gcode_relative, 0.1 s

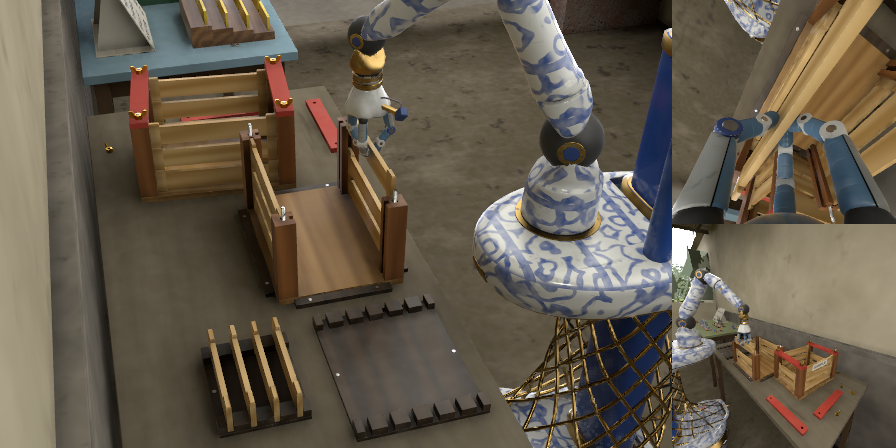R 351 -280 998, -3 1 -100, 100 0 -3, 4, tips 0 -14 146, 6 6 143, -6 6 143. Base. Camera 818 1202 1953, -21 -78 -59, -97 26 0

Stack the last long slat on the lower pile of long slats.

G91 G1 X0.2 Y-0.8 Z-1.1 A-0.3 B0.1 C0.3 S0.0
M100 (middle) -1.0 -0.2 0.7
